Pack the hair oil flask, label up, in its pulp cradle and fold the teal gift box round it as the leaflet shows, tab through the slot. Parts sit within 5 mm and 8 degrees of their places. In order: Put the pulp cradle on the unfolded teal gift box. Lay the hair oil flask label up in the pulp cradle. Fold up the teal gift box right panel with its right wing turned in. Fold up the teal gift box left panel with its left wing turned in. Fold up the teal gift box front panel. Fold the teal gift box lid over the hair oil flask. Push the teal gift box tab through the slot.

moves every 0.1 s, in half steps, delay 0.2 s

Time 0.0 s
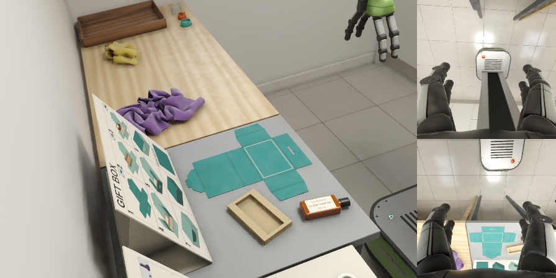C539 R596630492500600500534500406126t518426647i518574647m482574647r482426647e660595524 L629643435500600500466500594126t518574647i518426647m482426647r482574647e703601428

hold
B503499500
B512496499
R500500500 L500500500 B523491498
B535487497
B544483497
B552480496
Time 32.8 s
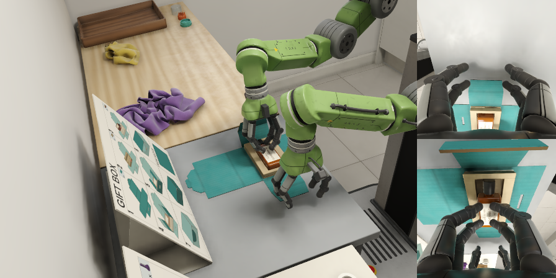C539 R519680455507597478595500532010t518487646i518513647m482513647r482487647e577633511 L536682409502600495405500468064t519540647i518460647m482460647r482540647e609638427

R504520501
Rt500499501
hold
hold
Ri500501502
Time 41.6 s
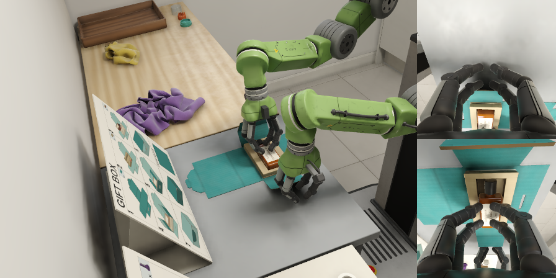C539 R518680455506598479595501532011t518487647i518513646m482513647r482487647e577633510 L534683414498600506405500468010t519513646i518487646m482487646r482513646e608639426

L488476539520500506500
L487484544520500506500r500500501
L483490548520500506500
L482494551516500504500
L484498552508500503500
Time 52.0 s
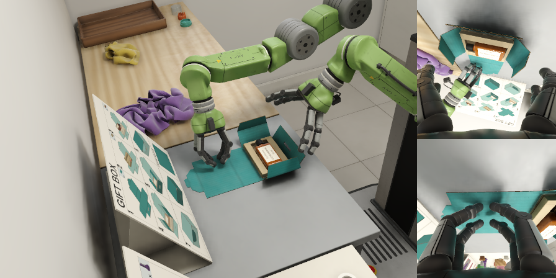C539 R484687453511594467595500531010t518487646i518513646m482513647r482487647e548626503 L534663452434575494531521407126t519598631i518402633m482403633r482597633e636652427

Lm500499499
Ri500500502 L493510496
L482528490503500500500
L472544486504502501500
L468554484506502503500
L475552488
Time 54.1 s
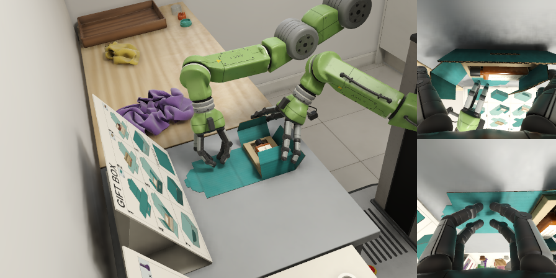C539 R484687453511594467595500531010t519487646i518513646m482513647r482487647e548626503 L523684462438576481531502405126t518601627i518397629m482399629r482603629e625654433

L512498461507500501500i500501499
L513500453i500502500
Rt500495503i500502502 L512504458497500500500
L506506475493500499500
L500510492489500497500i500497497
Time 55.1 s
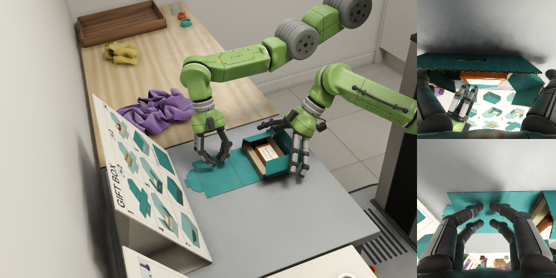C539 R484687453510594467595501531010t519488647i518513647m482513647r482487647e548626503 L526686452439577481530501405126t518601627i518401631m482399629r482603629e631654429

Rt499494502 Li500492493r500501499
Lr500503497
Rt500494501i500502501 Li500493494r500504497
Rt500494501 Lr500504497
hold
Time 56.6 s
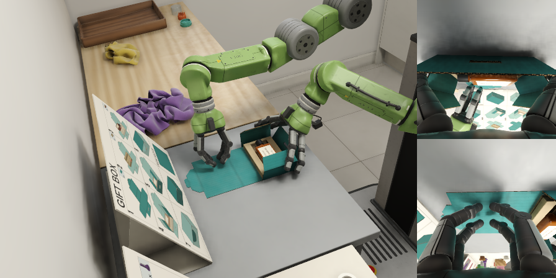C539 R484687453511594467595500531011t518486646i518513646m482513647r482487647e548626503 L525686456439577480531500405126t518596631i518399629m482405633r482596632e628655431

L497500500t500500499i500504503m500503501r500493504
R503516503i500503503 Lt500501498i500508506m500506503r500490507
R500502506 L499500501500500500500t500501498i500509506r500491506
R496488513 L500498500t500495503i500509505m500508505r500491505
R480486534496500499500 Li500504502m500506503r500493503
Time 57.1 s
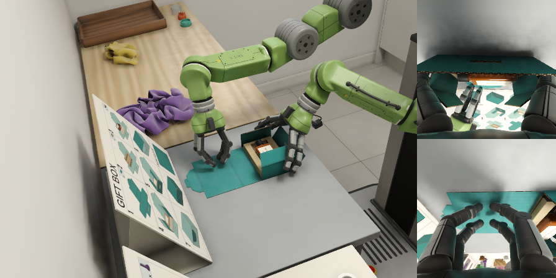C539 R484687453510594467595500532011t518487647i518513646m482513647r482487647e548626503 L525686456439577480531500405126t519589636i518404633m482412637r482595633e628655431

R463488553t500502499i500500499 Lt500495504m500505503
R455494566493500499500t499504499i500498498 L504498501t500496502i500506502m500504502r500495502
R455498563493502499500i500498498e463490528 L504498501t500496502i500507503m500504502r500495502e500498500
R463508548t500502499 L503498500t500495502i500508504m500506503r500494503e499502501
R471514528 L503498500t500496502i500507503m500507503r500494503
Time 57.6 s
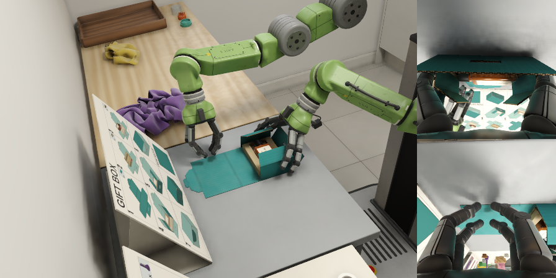C539 R476685463512593465595500532014t519484647i518514648m482513647r482487647e543623507 L525686456439577480531500405126t519584640i518411637m482420641r482585639e628655431

R486512511 L503496500499500507500t500496502i500507503m500507503r500494503
R494502503 L506496500496500513500t500492505i500510505m500510505r500490505
L510496502493500521500t500487506i500514507m500513505r500486506
L514496503491500528500t500487506i500516507m500517506r500486506
L514496503490500532500t500486506i500520508m500519506r500486506
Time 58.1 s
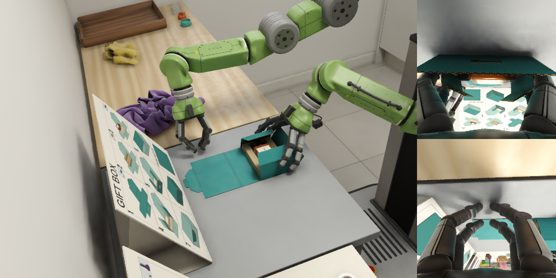C539 R470687470512592463595500531011t519487647i518513647m482513647r482487647e537623510 L525685456436574479531500405126t519579642i518420641m482427645r482577643e630655430

L513496504490500532500i500522508m500521506r500486505
L513498504491500528500r500485505
L511498503493502524500
L507500501496502516500
hold
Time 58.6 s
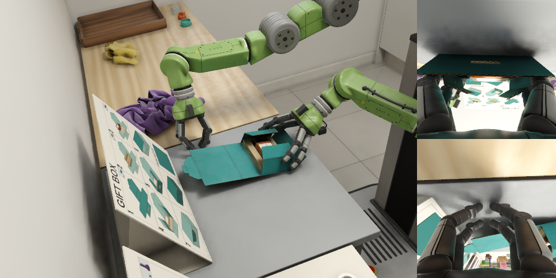C539 R470687470512592463595500531011t519487647i518513647m482513647r482487647e537623510 L528683457420553473531500405126t519578644i518421643m482429648r482574646e637656424

L503500500t500487505m500521505
hold
hold
hold
R503498500 Lt500488504
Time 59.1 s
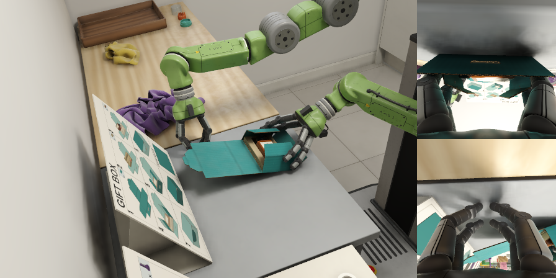C539 R470687470512592463595500531011t519487647i518513647m482513647r482487647e537623510 L528683457416547473531500405126t519579644i518421643m482429648r482574646e638656422

hold
R504498499
hold
R503498500 Lt500487505m500522505
hold
R500500492t500495500i500505500m500506500r500495500e496508496 Le500498500
R497500477t500489500i500511500m500511500r500489500e493518487 L501502499e500496500
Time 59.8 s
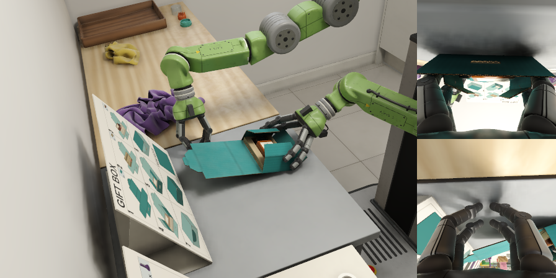C539 R470687470512592463595500531011t519487647i518513647m482513647r482487647e538623510 L528683457416547473530500405126t519579644i518421644m482430648r482574646e638656422

R498498469t500484500i500517500m500516500r500484500e493514484 Le499500501
R502498470t500483500i500521500m500518500r500482500e496510484 Le500500500
R504496476t500482500i500522500m500519500r500481500e502506490 L500502500501498496500
R504490490t500482500i500523499m500519500r500481500 L496502499504500487500
R504484499t500482500i500521499m500522499r500481499 L493504496506500477500
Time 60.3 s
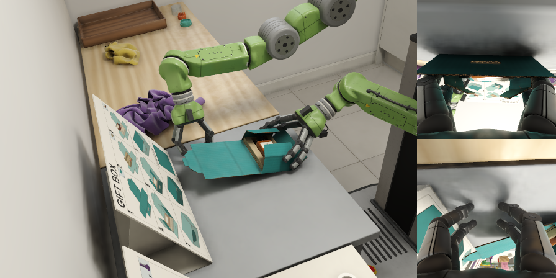C539 R470687464512592463595500531047t519468647i518531647m482530647r482470647e537626508 L528683457416548473531500405126t519579644i518421644m482430648r482574645e638655422

R510482502t500482500i500517499m500526498r500481499 L492504494509500472500
R513480502t500483500i500516500m500530497r500481500 L490506496509500469500
R517480503t500485500i500516500m500533494r500481500 L490506496509500469500m500523505r500483505
R520478503t500485500i500516500m500531492r500482500 L490506496509500472500
R523480503t500491500m500523492 L492506497506500477500
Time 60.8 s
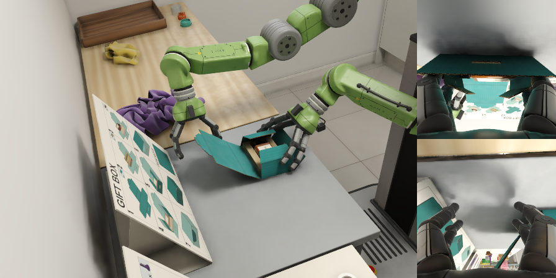C539 R471683463512592463595501531104t519440647i518560646m482564646r482441647e538627507 L526684456429566477531500405126t519579644i518422644m482430648r482574645e634655427

R524480504t500494500m500513495 L496506499503500486500t500488504m500524505
R525482506t500495499m500504498
R525482503501498501500t500498500m500499501 L499506499500500494500
R524482496503492503500m500496502
R521482485504486504500m500495502
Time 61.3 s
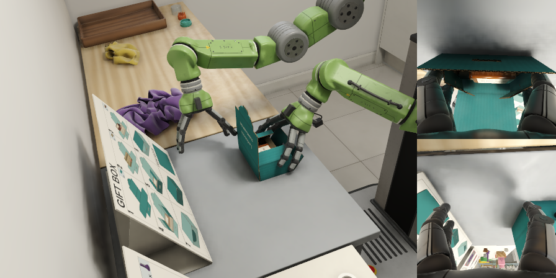C539 R477678465511592463595501530126t519426646i518574646m482587641r482426647e543630509 L525685456437575480531501405126t519579643i518423644m482430648r482575645e629654430

R522480468506480509500m500496502
R522480454508482509500m500497501
R523478441511486509500m500499501
R525480437511492506500m500499501 Lt499487505i500518506r500481506
R525480439513496504500m500499500
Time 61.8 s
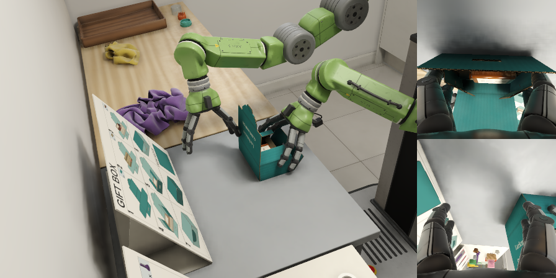C539 R482673457509595469590505543126t519427647i518574646m482577646r482426647e547630505 L525685456438576481531501405126t519579643i518423644m482430648r482575645e629654430

R530476448511498503500
R537472458m500500499
R541472471
R540476483
R535480490m500505498
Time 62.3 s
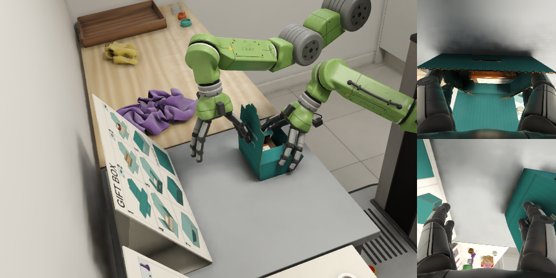C539 R490667444507597477589505546126t519427647i518574646m482571648r482426647e549627496 L525685456438576481531501405126t518579644i518423644m482430648r482575645e629654430

R528486497m500506497
R520492500i500501500m500507497
hold
Ri500502500m500507498
hold
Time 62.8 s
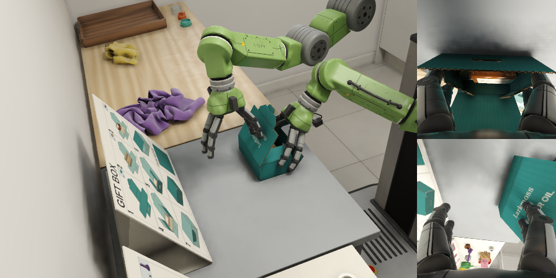C539 R497663442507597477589505546126t519427647i518573647m482572647r482426647e554628496 L525685456438576481531501405126t518579644i518423644m482430648r482575645e629654430

Rm500506498
hold
Lt500487505i500518505r500480506
Rm500506497 L501500501500500500500
hold
L500500500
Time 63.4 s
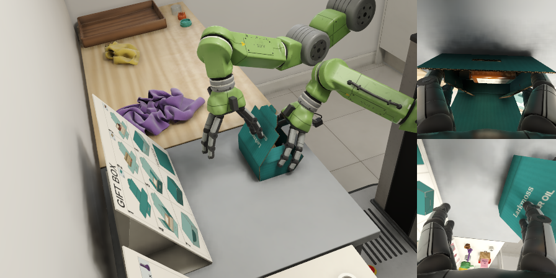C539 R497664442507597477589504546126t519427647i518574647m482574647r482426647e554628496 L525684456437576481531502405126t519579644i518423644m482430648r482575645e629654430

hold
Rm500504498 L501498501500500500500
hold
hold
Rm500503499
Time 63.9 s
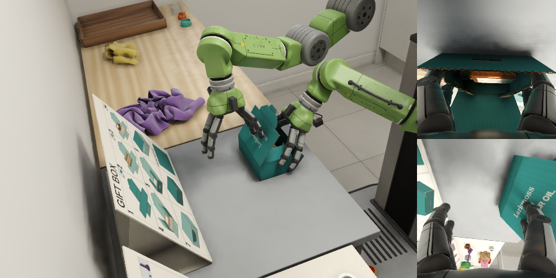C539 R497664442507597477589504546126t519426647i518574647m482575646r482426647e554628496 L525684456437575481531502405126t519579644i518423644m482430648r482575645e630654430

L500500500t500491503i500512504m500517504r500486504
R500498500 L499504499499500496500t500497501i500503501m500505501r500496501
Rm500502499 L499508499t500501500i500499500m500499500r500501500
R500498500 L499508499499500496500t500502500i500499500m500499500
Lt500502499i500499499m500499500r500502500
Rm500502500 Lt500501499i500499499m500499500r500502500
Rm500501500 Lt500504496i500495496m500494496r500507496
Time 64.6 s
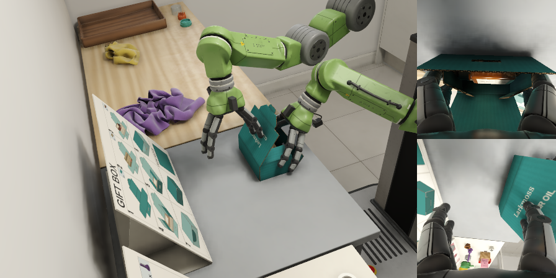C539 R497663442507597477589504546126t519426647i518574647m482575646r482426647e554627496 L525685456438576480531501405126t519582643i518420643m482427647r482577645e629654431

Lt500509493i500486491m500486491r500512492
Lt500506495i500487491m500484489r500511492
Rm500499500 Lt500502499i500493495m500489493r500506496
Li500500499m500497498r500501499
Li500504503
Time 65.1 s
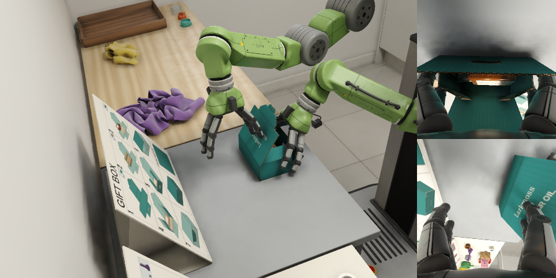C539 R497663442507597477589504546126t519426647i518574647m482576646r482426647e554627496 L525686456439577480531500405126t519589637i518409636m482415640r482587639e628654431

Lt500499501i500504504
L504498501i500504503
Lr500499500
L504498501
L503498500
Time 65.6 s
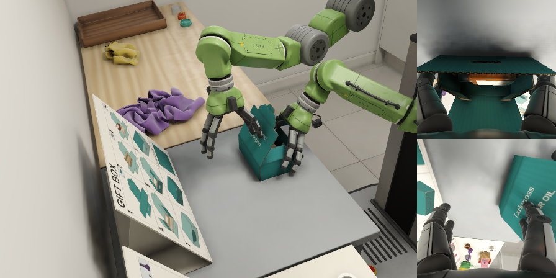C539 R497663442507597477589504546126t519426647i518574647m482574646r482426647e554627496 L525686456439577480531500405126t519588638i518411637m482412638r482588638e629654431

hold
Rm500501500
R500498500
hold
R500498500
hold
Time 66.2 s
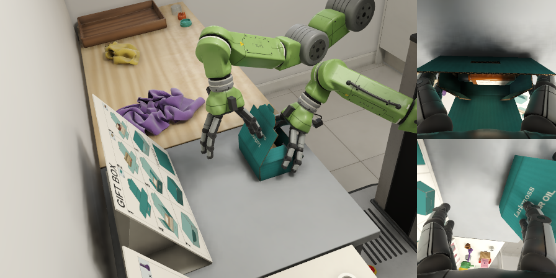C539 R496663442507597477589504546126t519426647i518574647m482574647r482426647e553627496 L525686456439577480531500405126t519588638i518413638m482412638r482587638e629654431

hold
hold
R507502501
R514506503
R518510504
R517510503
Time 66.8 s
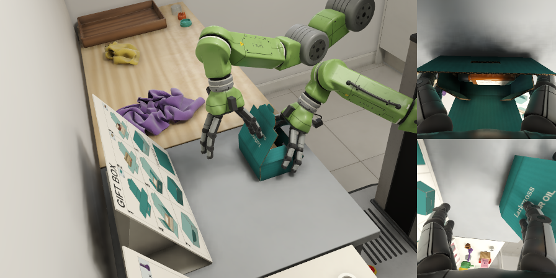C539 R497664442507597477589504546126t519426647i518574647m482574647r482426647e554627496 L525686456439577480531500405126t519588638i518413638m482412638r482587638e629654431

R517512503i500501499 Lt499499500
R514512503m500499500 L504496501
R511510503 L520482506501500496500t499498500
R508506503i500503499 L538468513501500493500i500501501
R508506503i500502499 L554460518503500492500
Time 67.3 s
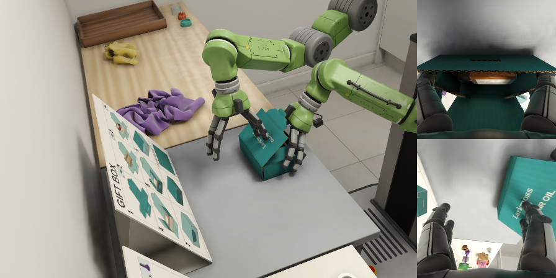C539 R500666443507597478588504546126t519426647i518572647m482574647r482426647e557630497 L526685456439577480531500405126t518588638i518412638m482412638r482587638e629654430

R510510504i500502499m500501500 L562460520504500490500t500501500
R510514504 L570466523503500489500
R508514503 L576476526503500489500
R508516503 L575484525503500489500
R508516503 L565488520502498490500
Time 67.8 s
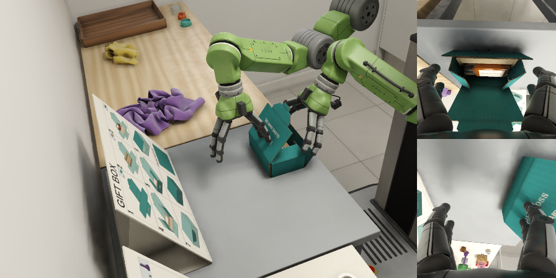C539 R502669444507597477589504546126t519426647i518575646m482574647r482426647e559632498 L541676461445582482531500405126t518588638i518413639m482412638r482587638e632651428

L541494513
Ri500500501
Ri500499501
hold
hold
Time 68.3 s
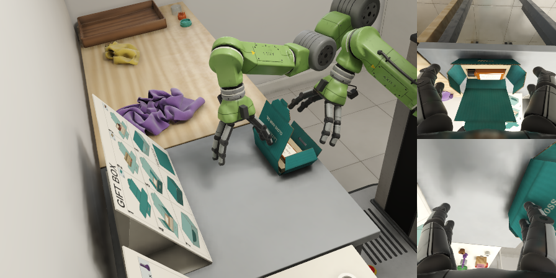C539 R503672444507597477589504546126t519426647i518575646m482574647r482426647e560634499 L552674465449585483532500405126t518588638i518413639m482412638r482587638e634650425

hold
R483504503500498500500m500500499 Lt501503498i500496497m500497498r500503498
R462508507497498500500 Lt501509493i500490493m500491494r500510494
R449510511496498499500m500501499 Lt500513489i500485490m500486491r500515491
R447510518496500499500 Lt500510491
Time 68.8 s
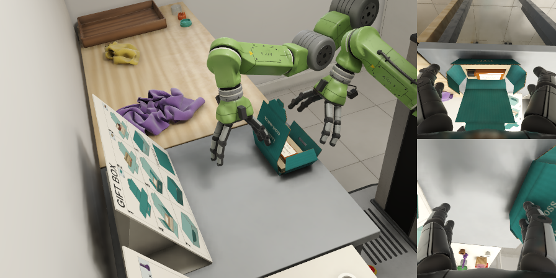C539 R501672444508597477588504547126t519426647i518574647m482573647r482426647e559633499 L552674465450585483532500405126t518589637i518411637m482411637r482588637e634650425

R449510531494504497500
R451510542492506497500m500501500 L503498500
R453510549490508496500 L499494496504500504500
R454512550490508496500 L493492490508498509500
R458514552492510494500 L489490486508498511500
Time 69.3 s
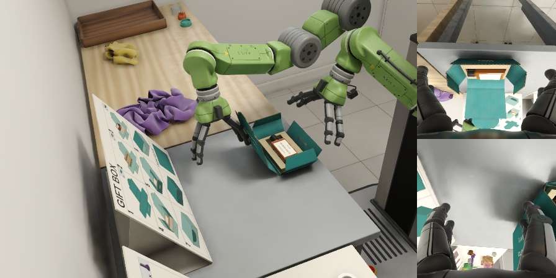C539 R487675451510595472589503545126t519426647i518574647m482574646r482426647e550631500 L552674465449585483532500405126t518600627i518399629m482398629r482603628e634650425

R465516556492510494500 L489490483510498513500
R474514562493510496500 L487488481511496514500
R489514566496510496500 L489488483510496516500
R513512565 L489490483508498514500
R539512563501504499500 L489490483510498513500
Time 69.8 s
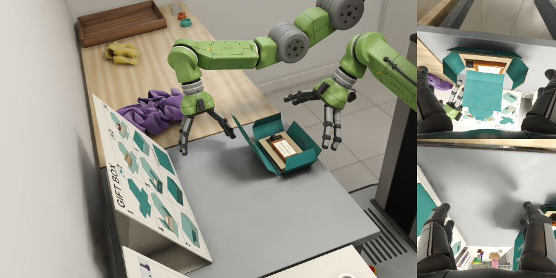C539 R478679465513592464593501537126t519426647i518574647m482574646r482426647e544630508 L548671461441580489534512407126t518600627i518399629m482398629r482603628e639651422

R563510550 L487492484511498511500
R577510539 L487496484510498510500
R579508529 L486498486508500506500
R572506519 L485498487507500504500
R551502501 L485500487508500503500
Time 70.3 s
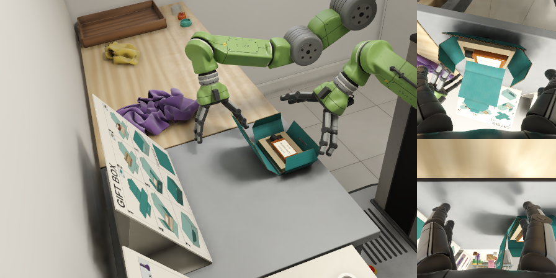C539 R493683480512592464594501534126t519426647i518574647m482574646r482426647e559640517 L544669456433574496533524409126t518600627i518399629m482398629r482603628e645651420

R531498486 L485502487508500503500
R517496478 L486502486508500503500
R513494479 L487502487507500504500
R507494487
R504496496
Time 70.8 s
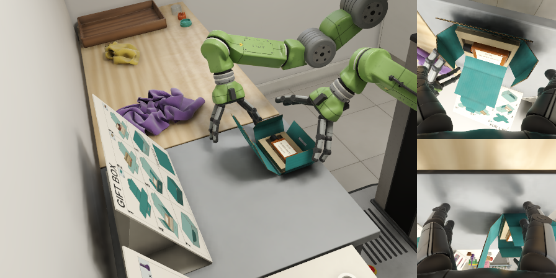C539 R500683478513592464594500534126t519426647i518574647m482574646r482426647e566642517 L540670453432573501533531411126t518600627i518399629m482398629r482603628e647652421

hold
hold
L501510501
L500522503
L500530506
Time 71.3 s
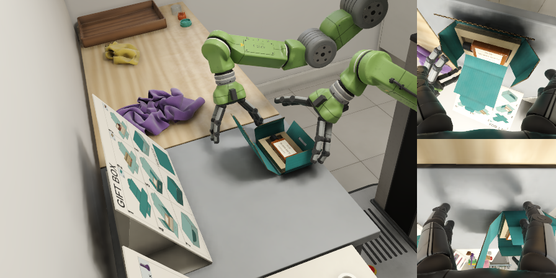C539 R501682477513592464594500534126t519426647i518574647m482574646r482426647e566642517 L539670453431572501532532411126t518600627i518399629m482398629r482603628e648652422

L500532506
R501500499 L500528508
R503500497 L498522510
R503498494 L497516514496500499500
R503496494 L496512516489500494500
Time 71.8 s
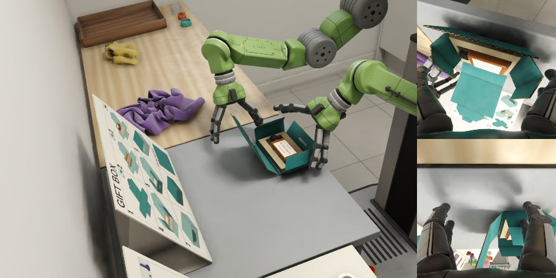C539 R501682477513592464594500534126t519426647i518574647m482574646r482426647e566642517 L539678455431572501532532411126t518600627i518399629m482398629r482603628e649652421

R503496494 L496512518482500493500
R504498496 L494516520476500493500
R504498496 L496520518472500491500
R504498496m500499501 L497520514473500490500
L500518508477500491500
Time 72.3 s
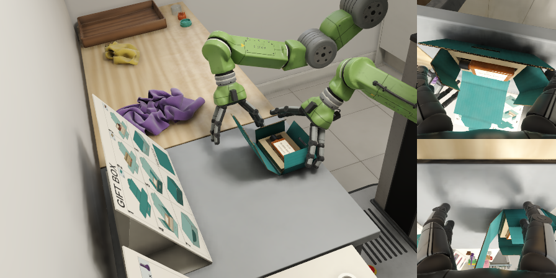C539 R501682475513592464594500534126t519426647i518574647m482574646r482426647e566642516 L537683459436576488534514407126t518600627i518399629m482398629r482603628e639654424

L500516503482500493500
L501510501
L501502501496500499500
hold
hold
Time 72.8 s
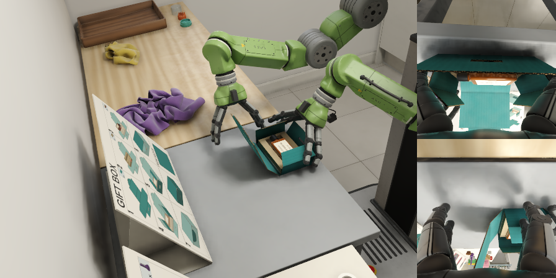C539 R501682475513592464594500534126t519426647i518574647m482574647r482426647e566642516 L537686460440577478534500406126t518600627i518399629m482398629r482603628e634654427

Rm500500499 Lt500497503i500503502m500503502r500496502
Lt500491508i500510506m500509506r500490506
R499500501 Lt500488510i500513508m500513508r500487508
R482498510 L501498499t500488509i500513508m500513508r500503498
R460494517 Lt500491507m500511507
R436492504 Lt500503498i500496498m500511507
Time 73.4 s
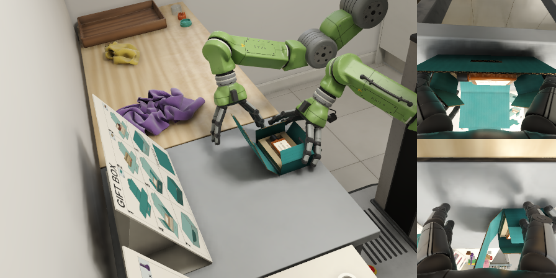C539 R501682475513592464594500534126t519426647i518574647m482574646r482426647e566642516 L537686460440577478534500406126t519593634i518407634m482405634r482595633e633654427

R421490485 L501498501i500494496m500512508
R415488468 Lt500499501i500501501m500502502r500499501
R423488461 Lt500490505i500512506m500505501r500493505
R448486453 Lt500485508i500520510m500512503r500486510
R475486452500498506500 L503498500t500486506i500522509m500520506r500482511
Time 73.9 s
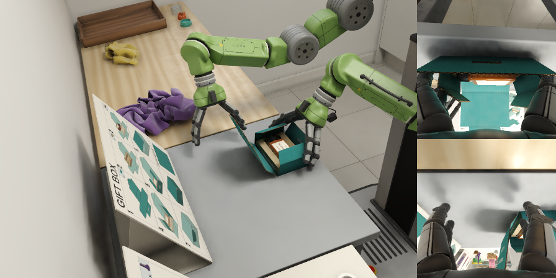C539 R482680472514592464594499535126t519426647i518574647m482574646r482426647e546632512 L537686460440577478534500406126t519590637i518409636m482419643r482600630e633654427

R499490453501496507500 L503496500t500491504i500517506m500518505
R512490461500494506500 Lt500487506i500520508m500518506r500483507
R512494475 Lt500483508i500521508m500518506r500484505
R506496492500498503500 Lt500481508i500519507m500516505
Li500520506
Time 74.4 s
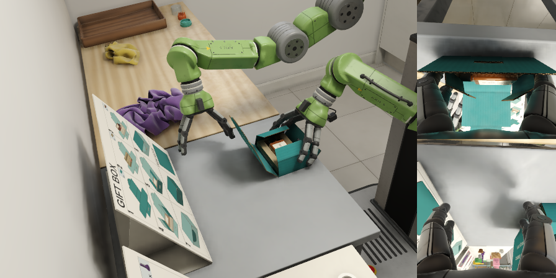C539 R478678461513593465593502538126t519426647i518574647m482574646r482426647e543630507 L537685460440577478534500406126t519582641i518424644m482432647r482579642e634654427

Lt499484506m500518504
hold
R503496500 L497500500
R506494497 L493500499
R509492492500498503500 L484500496500502500500
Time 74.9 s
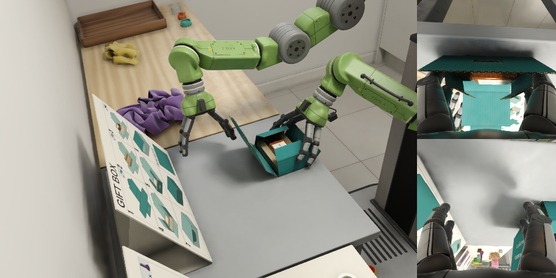C539 R479678461512593465592502538126t519426647i518574647m482574646r482426647e544630507 L537685460440577478534500406126t518581643i518424645m482431648r482577643e633654427

R511490486503494506500 L479500493t500485506r500490504
R517486483504492504500 L473500493499502501500
R520486480504492504500 L472500494499504501500
R521484473506490506500 L473500493t500486505r500488504
R522482468508490506500 L477500494
